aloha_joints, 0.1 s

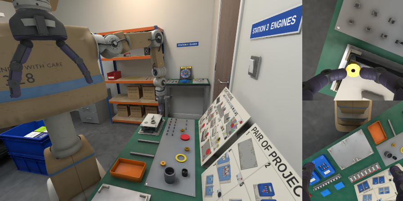R joints 134 -10 -91 85 -84 43 98, 284 10 1228, 0 0 -100, 0 100 0, 126, tips 0 -74 146, 0 74 147. L joints 12 103 -101 101 -2 1 -126, 12 606 848, -1 0 -100, 84 -55 0, 18, tips 0 19 130, 0 -16 131. Torso joints 604. Base. Camera 674 -28 1287, -72 60 -34, 66 75 -7
[0.212, 1.793, -1.756, 1.771, -0.031, 0.018, -2.191, 0.15, 0.000, 0.019, 0.130, 0.000, -0.016, 0.131, 2.337, -0.183, -1.585, 1.484, -1.465, 0.759, 1.703, 1.00, 0.000, -0.074, 0.146, 0.000, 0.074, 0.147, 0.604, 0.000, 0.000, 0.000]

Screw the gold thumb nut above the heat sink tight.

[0.150, 1.789, -1.711, 1.767, -0.014, 0.017, -2.652, 0.03, 0.000, 0.011, 0.126, 0.000, -0.004, 0.124, 2.337, -0.182, -1.585, 1.484, -1.465, 0.759, 1.703, 1.00, 0.000, -0.074, 0.146, 0.000, 0.074, 0.147, 0.604, 0.000, 0.000, 0.000]
